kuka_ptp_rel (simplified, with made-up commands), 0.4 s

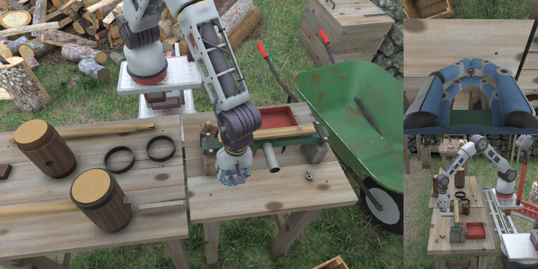R joints -25 42 93 -1 45 114, 829 258 68, 0 -1 -100, 3 -100 1, 0, tips 19 -7 146, 18 8 146, -18 7 147, -18 -8 146. Torso joints 411. Base. Camera 1194 147 739, -63 5 -78, 11 99 -3

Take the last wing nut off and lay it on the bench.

PTP_REL {A1 0.01, A2 3.94, A3 -0.02, A4 0.07, A5 -3.64, A6 0.85}
